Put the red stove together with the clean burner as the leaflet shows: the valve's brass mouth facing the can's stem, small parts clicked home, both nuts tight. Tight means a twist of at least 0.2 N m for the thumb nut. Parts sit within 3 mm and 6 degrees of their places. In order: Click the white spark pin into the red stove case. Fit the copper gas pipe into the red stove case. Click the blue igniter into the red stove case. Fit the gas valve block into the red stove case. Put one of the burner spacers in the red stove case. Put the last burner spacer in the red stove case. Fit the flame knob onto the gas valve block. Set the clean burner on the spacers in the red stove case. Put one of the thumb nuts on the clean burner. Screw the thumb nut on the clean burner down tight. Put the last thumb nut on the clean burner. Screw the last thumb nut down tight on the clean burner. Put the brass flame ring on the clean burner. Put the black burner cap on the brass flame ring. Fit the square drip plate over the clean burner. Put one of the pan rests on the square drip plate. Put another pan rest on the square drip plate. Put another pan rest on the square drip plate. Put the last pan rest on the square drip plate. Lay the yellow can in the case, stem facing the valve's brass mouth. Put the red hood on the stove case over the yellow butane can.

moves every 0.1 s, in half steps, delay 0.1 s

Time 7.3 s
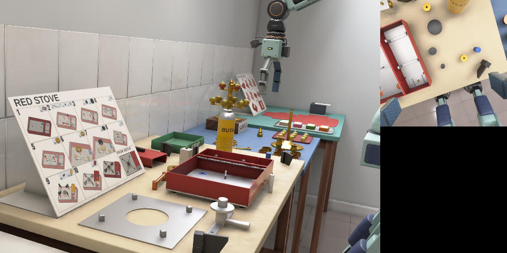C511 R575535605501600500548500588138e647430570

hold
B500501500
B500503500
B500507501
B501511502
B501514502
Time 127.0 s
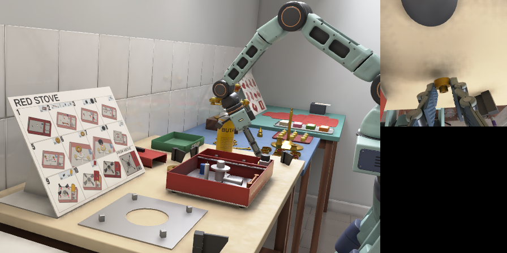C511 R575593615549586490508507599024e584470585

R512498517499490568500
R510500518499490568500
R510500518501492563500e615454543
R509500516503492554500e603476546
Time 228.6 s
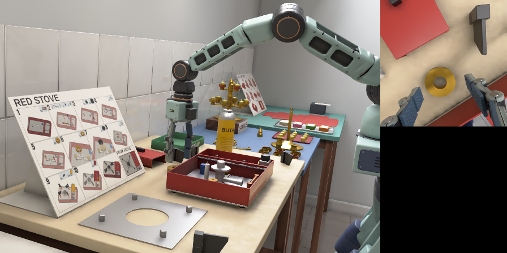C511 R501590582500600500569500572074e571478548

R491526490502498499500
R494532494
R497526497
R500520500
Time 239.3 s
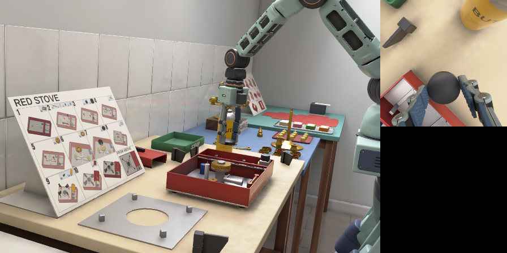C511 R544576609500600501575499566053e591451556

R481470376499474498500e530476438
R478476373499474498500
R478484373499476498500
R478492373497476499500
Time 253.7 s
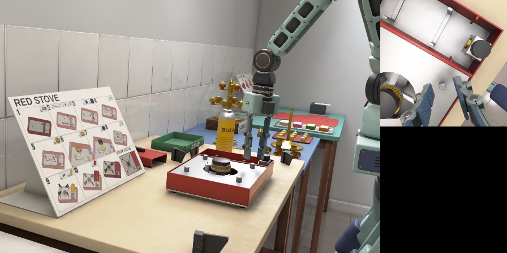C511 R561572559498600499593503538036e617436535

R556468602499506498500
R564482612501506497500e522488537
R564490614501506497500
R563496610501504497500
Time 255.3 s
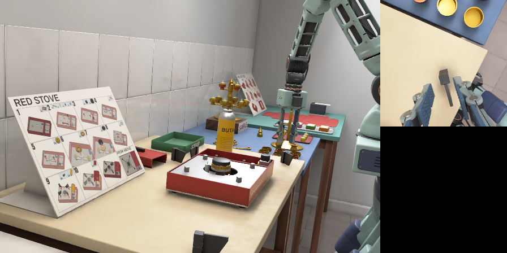C511 R603579632500600499597500526036e606444574

hold
hold
hold
R500516500500502500500
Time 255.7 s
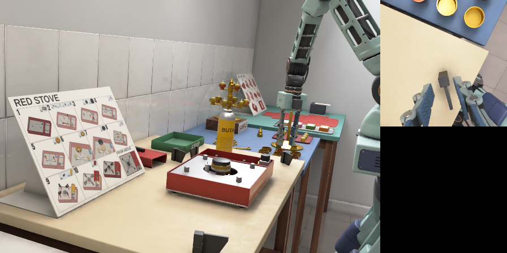C511 R603581633500600500597500526036e605445574

R500532500
R500542500
R502540499
R500534500
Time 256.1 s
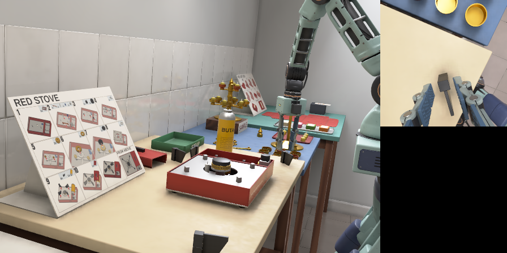C511 R603588633500600500597500525036e603449579

R500526500
R500514500
hold
hold
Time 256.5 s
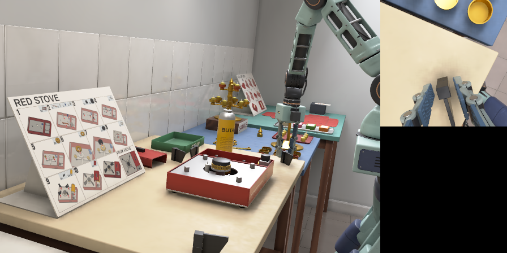C511 R603592632500600500597500525036e602451582

R500500500500500500472
hold
hold
hold
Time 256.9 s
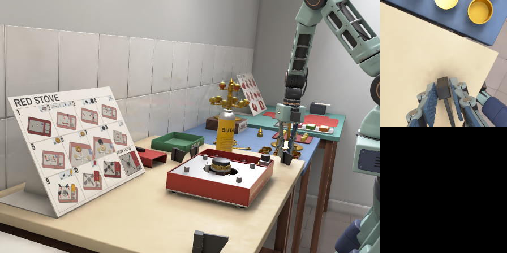C511 R603592632500600500597500525018e602451582

hold
hold
R500496500
R500480500
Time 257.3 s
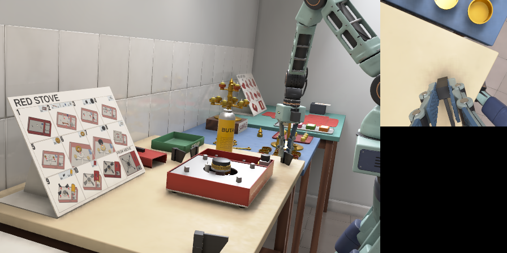C511 R603592633500600500597500525018e602450582

R497460497
R486440488500498500500
R472428478
R449430460499496498500
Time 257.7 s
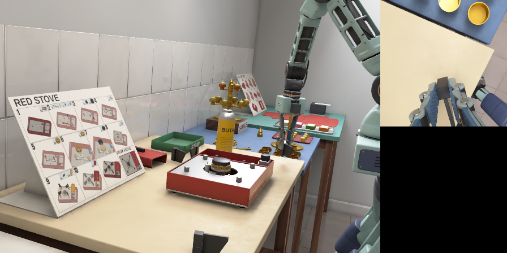C511 R600580630499600500597501526018e606444572

R427438444499496498500e508476422
R413450432499496498500
R406462423500496500500
R406474425500496500500
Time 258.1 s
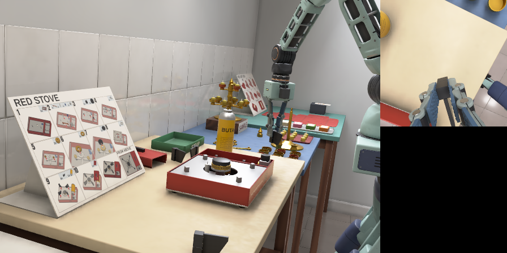C511 R582569616500600501596499529018e608440556

R403478427498496501500
R401484423498496501500
R401488421498496501500e479512454
R403492420500494500500e473518454
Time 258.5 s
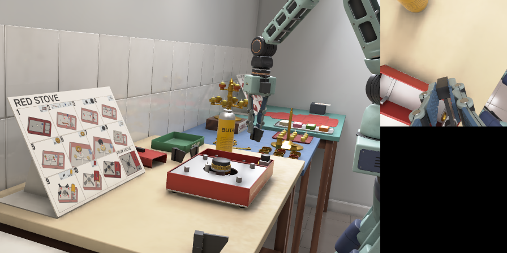C511 R561565600501600501595499532018e604441546

R403494422e472520459
R404498424499496503500e469524464
R404500424499496503500e465530465
R412506430499496503500
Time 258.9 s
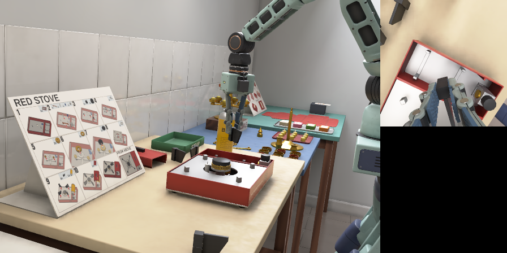C511 R539564584501600501594499535018e597447537

R424508441501496502500
R438512451
R449516460498498501500
R467520475498498501500
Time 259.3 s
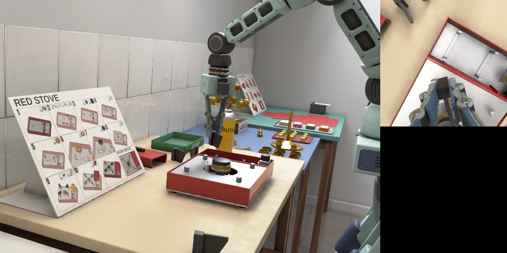C511 R525567572501600501593499537018e590454532

R481520487
R492512494
hold
hold
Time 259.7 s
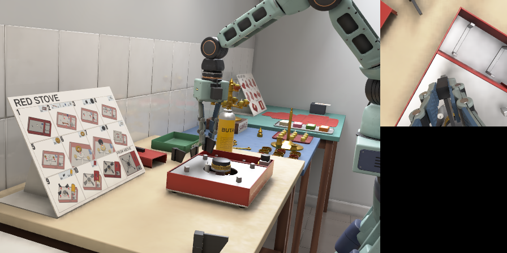C511 R522570571501600501593499537018e588456532

hold
R500502500
R502506499
R502508499500498500500
R502508499
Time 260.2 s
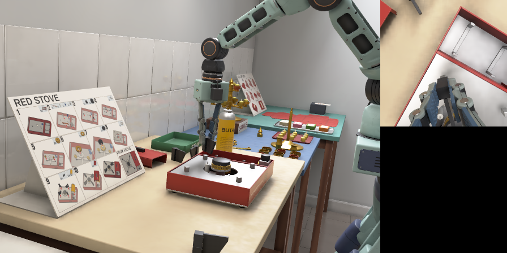C511 R523571570501600501593499538018e588456532

R502508499498500501500
R500508500
R500508500
R500508500
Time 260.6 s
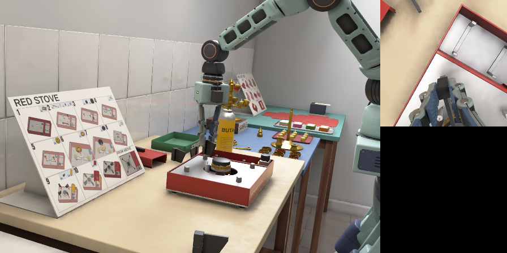C511 R523573570500600500593500538018e587457532

R500510500
R500510500
R500510500
R500508500
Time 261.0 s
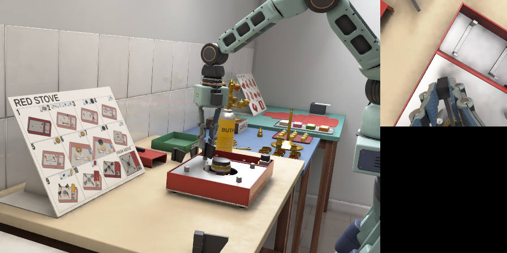C511 R523575570500600500593500538018e587457533

R500510500
R500510500
R500510500
R502508499
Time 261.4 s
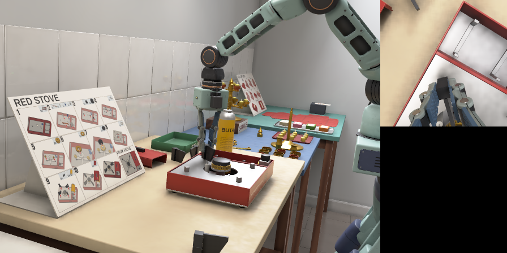C511 R523577570500600500593500538018e585458533

R502508499
hold
hold
hold
hold
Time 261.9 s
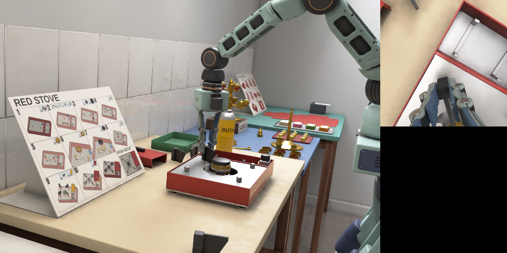C511 R523578570500600500593500538018e585458533

hold
R500500500
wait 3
R500500500500500500519
hold
hold
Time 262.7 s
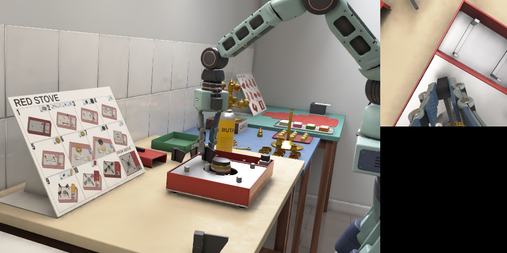C511 R523578570500600500593500538024e585459533

hold
hold
hold
R500494500
R500478500
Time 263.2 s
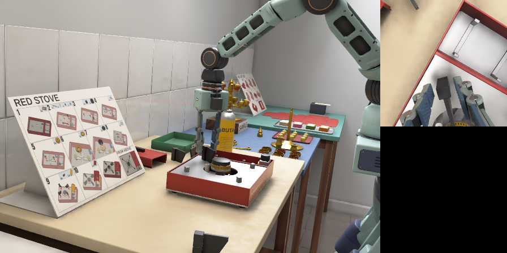C511 R523577570500600500593500538037e586458533

R498460507500502500500
R498446526500510500500
R496448554500520500500
R492464591500530500500
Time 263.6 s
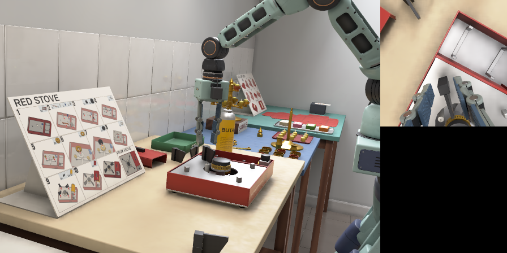C511 R522567576500600500595500531037e588455535

R487484616500536500500
R488498624500538500500
R488506624500538500500
R487514622500538500500e458552566
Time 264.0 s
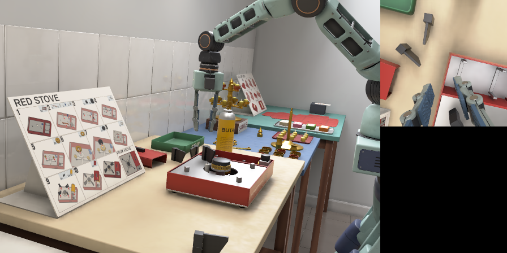C511 R520565602500600500600500503037e580462548

R489522615500538500500e463556567
R491532602501534502500e470554564
R492542580501528502500e476552554
R493550557501524502500e481546540
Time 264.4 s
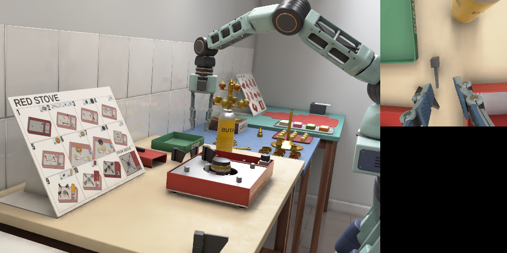C511 R518572624501600500597499477037e573475562

R493550532501518502500e487536523
R499542515501514502500e490524509
R499528504501510502500
R501512502
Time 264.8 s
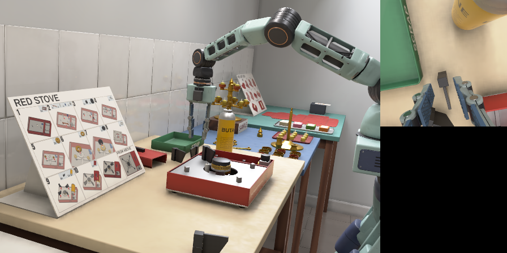C511 R517581629500600499594500466037e571481566

hold
hold
R497516497503500501492
R494532496
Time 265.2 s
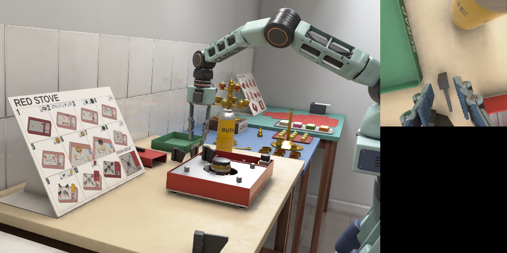C511 R517582629500600500594500466037e570481566

R497540497
R500540500
R500536500
R500528500
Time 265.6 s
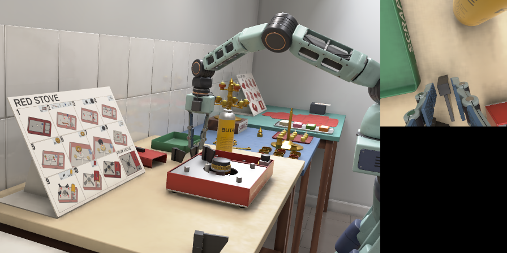C511 R517591628500600500594500466029e569486566

R500514500
hold
hold
hold
R500500500500500500480
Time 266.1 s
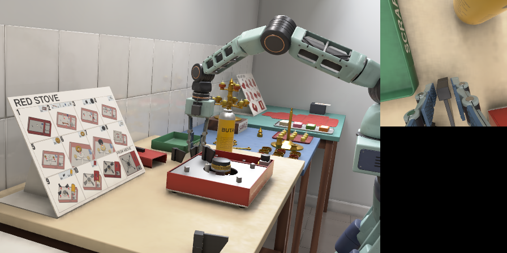C511 R517593628499600501594501466029e569486566

hold
hold
hold
hold
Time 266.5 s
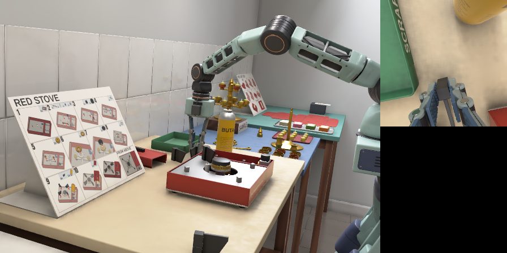C511 R517593628499600501594501466018e569486566

hold
R500498500
R500482500500496500500
R497462499500490500500
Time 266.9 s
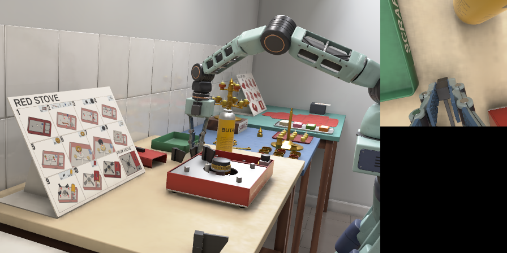C511 R517592628499600501594501467018e569485566

R491444490500474500500
R482436476499460498500
R470432453499446498500
R460438435500440500500
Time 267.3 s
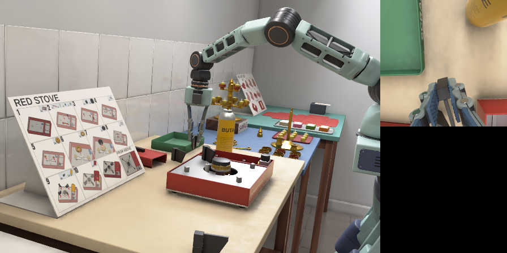C511 R513578623500600500600500495018e571479564

R459448419502436499500e505476458
R462460409502436499500e506478454
R465468400500434500500e509478455
R472474402499436498500e510480459
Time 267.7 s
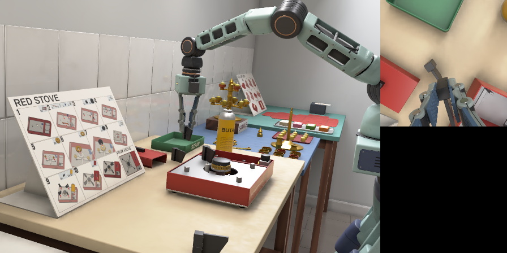C511 R504569604500600501591500542018e573473554

R477478398499436498500e511478456
R482484392497436499500e513480456
R488488390498436501500
R493492393500436500500
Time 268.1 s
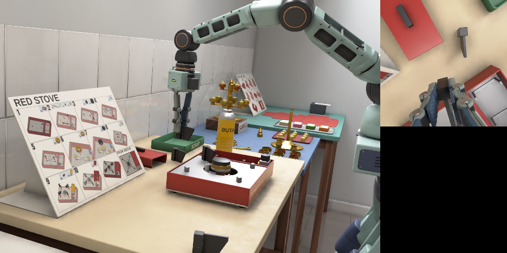C511 R500565581500600500560500580018e576468545

R497492394500436500500
R503496392499436498500
R510498394499438498500
R515504396499438498500
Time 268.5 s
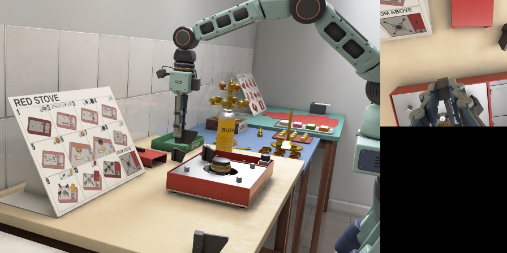C511 R500565561500600501521499598018e579465538

R520506405498442501500
R522508419498450501500
R523510436499458498500
R521516449499464498500
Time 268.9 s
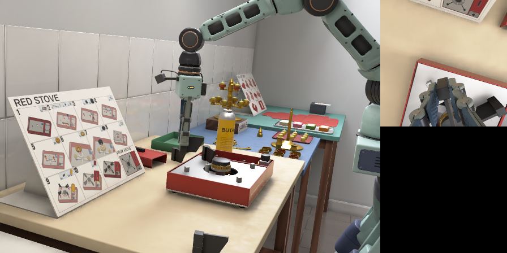C511 R505566540500600500476500597018e584460531

R515518468500474500500
R511518482500482500500
R506512492
hold
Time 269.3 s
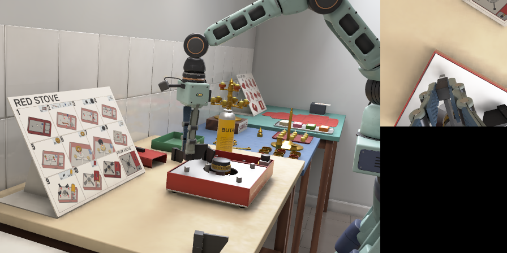C511 R507570535501600501462500593018e585460530

hold
hold
R500502500
R502506499500498500500
R502508499
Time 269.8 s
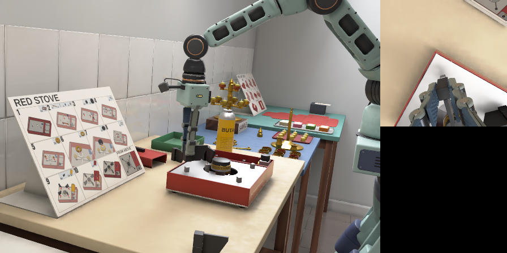C511 R507571535501600501462500593018e585460530

R502508499
R502508499
R500508500
R500508500501500502500
